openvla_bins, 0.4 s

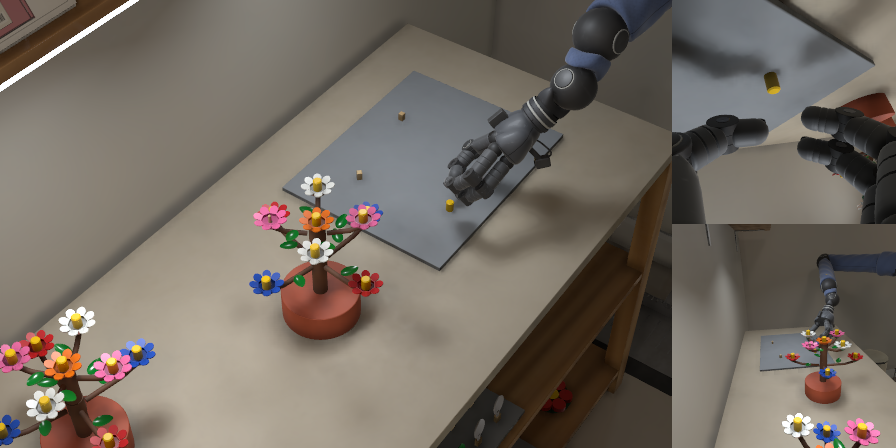R 199 -67 1925, -72 60 35, -3 47 -88, 26, tips 0 -25 159, 15 24 160, -15 23 160. Base. Camera 1390, -3 -70 -71

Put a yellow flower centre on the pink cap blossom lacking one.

128 124 124 140 136 74 44 128 128 128 128 128 128 128 128 128 128 128 128
